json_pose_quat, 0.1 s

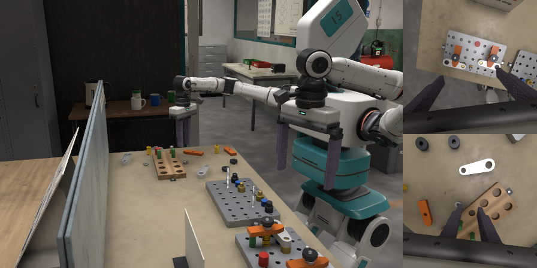R 474 -408 965, 0 2 -100, 89 45 0, 36. L 499 360 1127, 0 0 -100, 17 -99 0, 128. Base. Camera 1066 963 1476, -42 -86 -30, -90 44 0
{"right": {"position": [0.474, -0.408, 0.965], "rotation": [0.006, -0.525, -0.851, -0.006], "gripper": 0.036}, "left": {"position": [0.499, 0.360, 1.127], "rotation": [0.000, -0.996, -0.085, 0.000], "gripper": 0.128}, "base": [0.000, 0.000, 0.000]}

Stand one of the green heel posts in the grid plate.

{"right": {"position": [0.486, -0.467, 0.956], "rotation": [0.001, -0.525, -0.851, -0.003]}, "left": {"position": [0.499, 0.360, 1.126]}}
